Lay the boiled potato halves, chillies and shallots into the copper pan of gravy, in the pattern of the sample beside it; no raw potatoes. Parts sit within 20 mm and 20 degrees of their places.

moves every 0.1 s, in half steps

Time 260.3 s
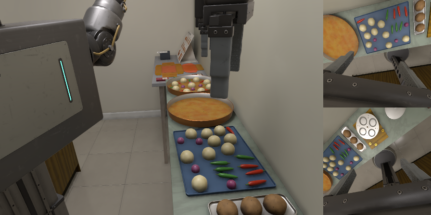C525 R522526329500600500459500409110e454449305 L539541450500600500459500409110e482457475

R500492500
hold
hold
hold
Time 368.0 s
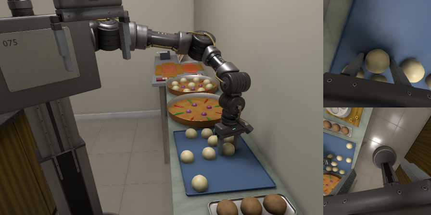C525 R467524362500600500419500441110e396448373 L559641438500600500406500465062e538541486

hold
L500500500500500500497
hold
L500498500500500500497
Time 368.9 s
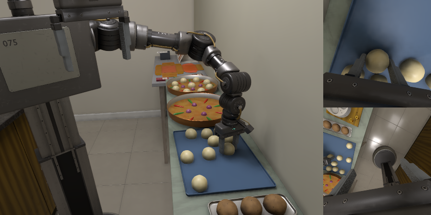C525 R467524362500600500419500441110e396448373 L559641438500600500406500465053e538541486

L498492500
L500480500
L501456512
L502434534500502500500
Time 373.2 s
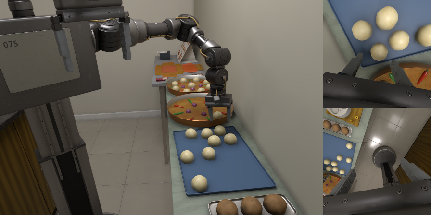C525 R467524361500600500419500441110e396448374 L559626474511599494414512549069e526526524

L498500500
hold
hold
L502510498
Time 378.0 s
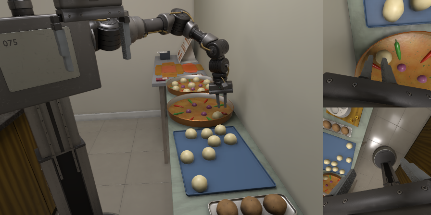C525 R467524362500600500419500441110e396448374 L569623504512599497403512522020e518520535

hold
L498500500500500500497
L498500500
L498500500500500500497
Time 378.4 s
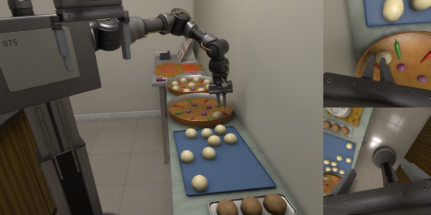C525 R467524362500600500419500441110e396448374 L569623504512599497403512522014e518520535

hold
L500500500500500500497
hold
L500500500500500500497
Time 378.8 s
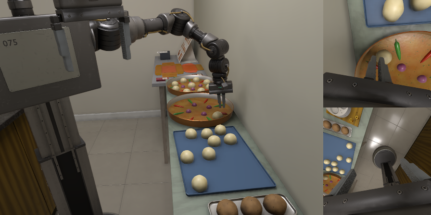C525 R467524362500600500419500441110e396448374 L569623504512599497403512522007e518520535

hold
L497500492500500500540
L493500480500502500540
L487502453500506500540
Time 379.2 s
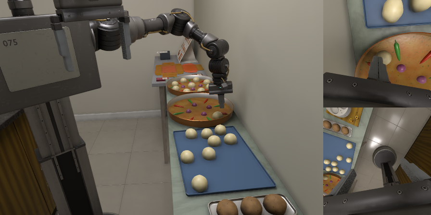C525 R467524362500600500419500441110e396448374 L568623503512599497403512523007e518520534

L479508421500510500540
L471512394500512498540
L465516382500514500534
L469512396500512500500
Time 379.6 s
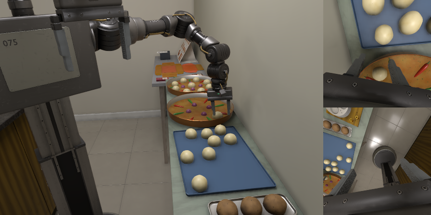C525 R467524362500600500419500441110e396448374 L563625486512599496405512530064e523523528

L479508423500510500500
L487504455
hold
hold
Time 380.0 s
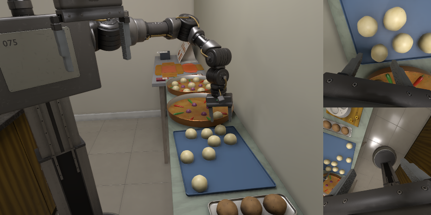C525 R467524361500600500419500441110e396448374 L561626475512599496407512534069e526526523

hold
hold
L500510500
L500524500
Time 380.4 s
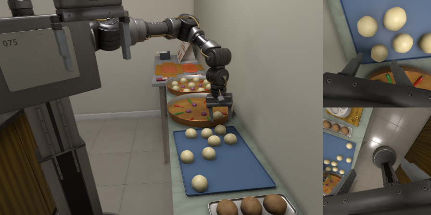C525 R467524362500600500419500441110e396448374 L561626475512599496407512534069e526526523

L500544500
L500556500
L500554500
L500542500500500500497
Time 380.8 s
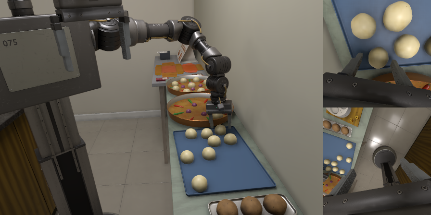C525 R467524362500600500419500441110e396448374 L561636475511599496407512534069e528529519

L498526500500500500496
L498514500
L498506500
L500502500500500500497
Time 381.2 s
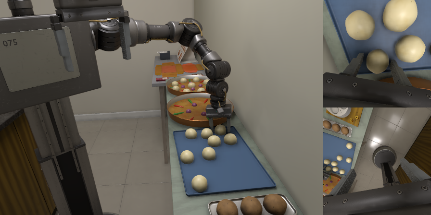C525 R467524362500600500419500441110e396448374 L561640475511599496407512534065e529530518

hold
L500500500500500500497
hold
L498500500500500500497
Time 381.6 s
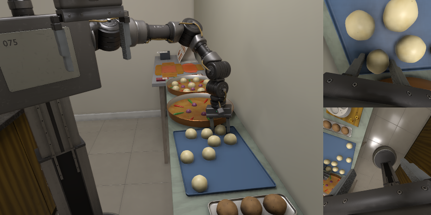C525 R467524362500600500419500441110e396448374 L561640475511599496407512534059e529530518

hold
L498498500500500500497
hold
hold
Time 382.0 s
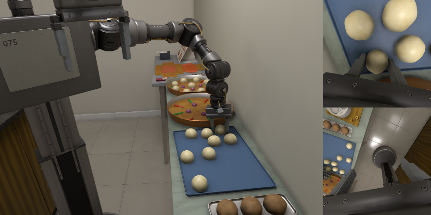C525 R467524362500600500419500441110e396448374 L561640475511599496407512534054e529530518

L500486500500500500497
L502470502
L505446512
L508432531500498500500
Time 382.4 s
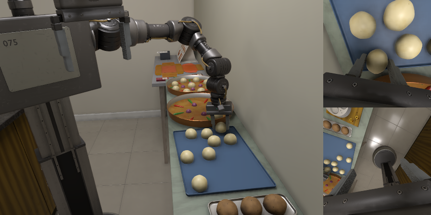C525 R467524362500600500419500441110e396448374 L561635476511599496407512534052e528528520

L518430567500492500500
L528440602500484500500
L536460627500474500500
Re500500500 L538478635500470500500e463478548
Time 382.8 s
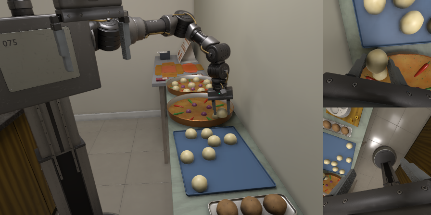C525 R467524361500600500419500441110e396448374 L565624489512599497405512527052e521521531

L539496637502468500500
L540508635500468498500
L538528631500472498500
L532546620500480498497
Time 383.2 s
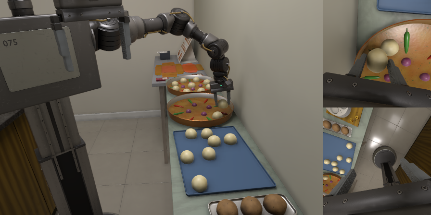C525 R467524362500600500419500441110e396448373 L573625518512599499401512505051e517519535

L524556588502490500509
L516558557502496500500
L508552527502498500497
L503540510500500498509
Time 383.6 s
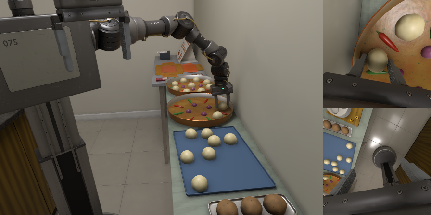C525 R467524362500600500419500441110e396448374 L577636531512599500401512500051e521524531

L500526500500500498500
L498516500500500500516
L498508500
hold
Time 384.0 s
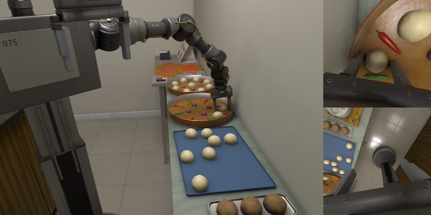C525 R467524362500600500419500441110e396448374 L577640531512599500401512500066e523526528

hold
hold
hold
hold
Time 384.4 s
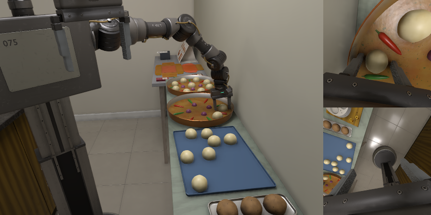C525 R467524362500600500419500441110e396448374 L577640531512599500401512500066e523526528

L498484500
L498466496
L497442482
L493430459498496500505
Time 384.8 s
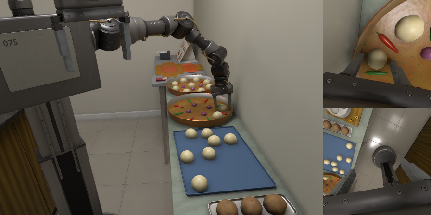C525 R467524362500600500419500441110e396448374 L577633529512599500401512500066e521523531

L485430421496484500500
L477442386492470499500
L477464360490458501500
L477484352488448503500
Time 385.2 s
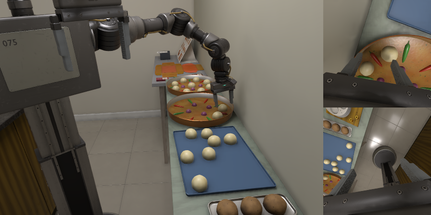C525 R467524362500600500419500441110e396448374 L573623512513599498402513483071e518520535

L478502346486442503500
L480510348486440503500
L480514348486440503500
L481514351486444505500
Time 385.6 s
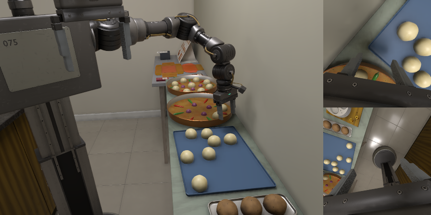C525 R467524362500600500419500441110e396448374 L570624483513599494416508446071e525524525

L483514361488452505500
L486510373490460503500e537522430
L490508405492474501500e528514442
L494502439496484502500
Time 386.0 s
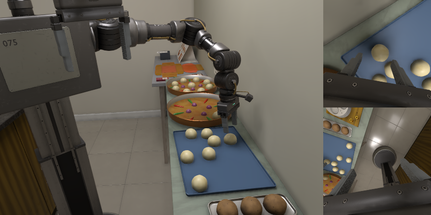C525 R467524361500600500419500441110e396448374 L567627457512599491434501425071e532529512

L498502474
hold
hold
hold
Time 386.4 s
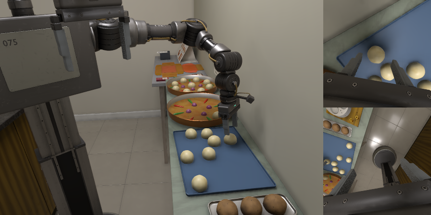C525 R467524362500600500419500441110e396448374 L567627455512599491436501423071e533530509

hold
L500510500498500500500
L500524502
L500542502
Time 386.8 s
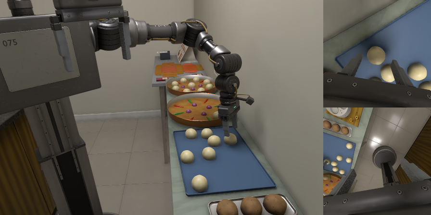C525 R467524362500600500419500441110e396448373 L567630455512599490436500423071e533530509

L500552500
L500552500
L500542500500500500497
L500526500
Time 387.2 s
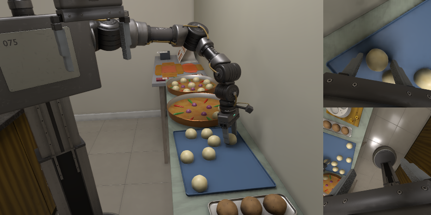C525 R467524362500600500419500441110e396448373 L567639455512599490436500423068e534534506

L498516500500500500497
hold
L500502500500500498497
L500500500
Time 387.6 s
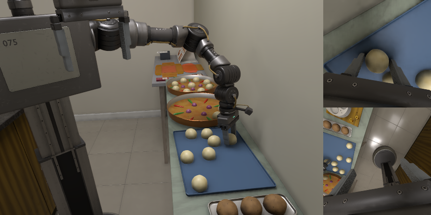C525 R467524362500600500419500441110e396448373 L567640455512599490436500423062e534535505

L500500500500500500497
hold
L500498500500500500497
hold
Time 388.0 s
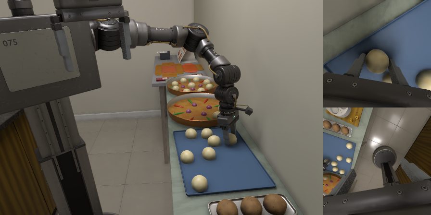C525 R467524362500600500419500441110e396448374 L567640455512599490436500423056e534535505

L498500500500500500497
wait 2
L500500500500500500497
hold
L500492500
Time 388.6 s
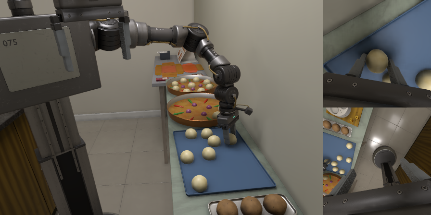C525 R467524362500600500419500441110e396448374 L567640455512599490436500423052e534535506

L500476500
L501452516
L501428544
L501420582500496500500
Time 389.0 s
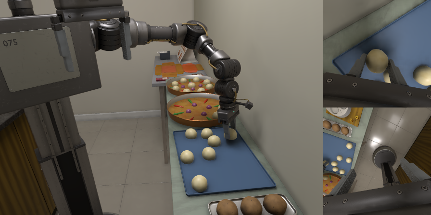C525 R467524361500600500419500441110e396448374 L567635457512599490436500423051e532531511

L501432616500490500500
L501456640500486500500
L502478652500484500500
L504492655500482500500
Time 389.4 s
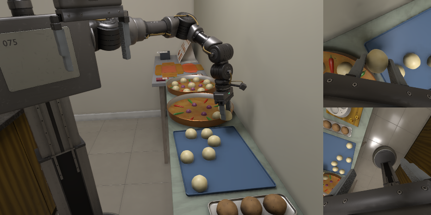C525 R467524362500600500419500441110e396448373 L568623483513599491442500419051e523523528

L504498653500480500500e448476569
L502500652500480500500
L502500652500480500500
L502500654500480500500
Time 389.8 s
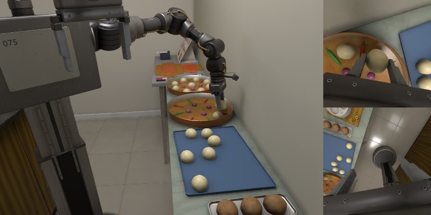C525 R467524361500600500419500441110e396448373 L568623508514599492452500412051e513518540

L502502654500480500500
L504512655500482500500
L503530646502486500500
L504548629502490500500
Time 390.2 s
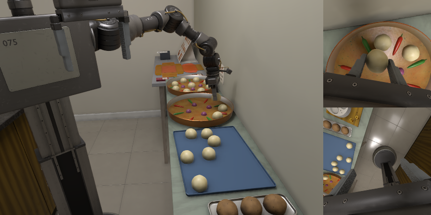C525 R467524362500600500419500441110e396448373 L569625541515599494464499407051e510517543

L502562596
L502562560
L500554528
L501536510
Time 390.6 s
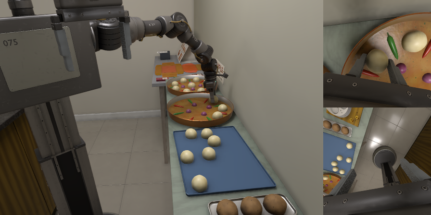C525 R467524362500600500419500441110e396448373 L570636555514599494466500406051e514524539

L500522502
L498512498500500500514
hold
hold
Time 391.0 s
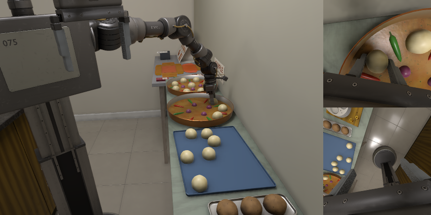C525 R467524362500600500419500441110e396448373 L569640556514599494466500406056e518526535

L500502500
hold
hold
hold
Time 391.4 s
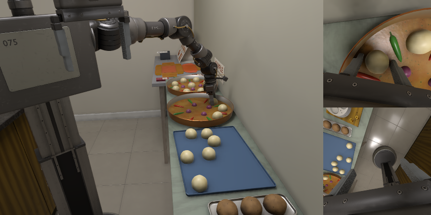C525 R467524362500600500419500441110e396448373 L570640556514599494466500406065e518526534

hold
L498484500
Re498500500 L498466498e485470519
Re498500500 L495444482e474448528
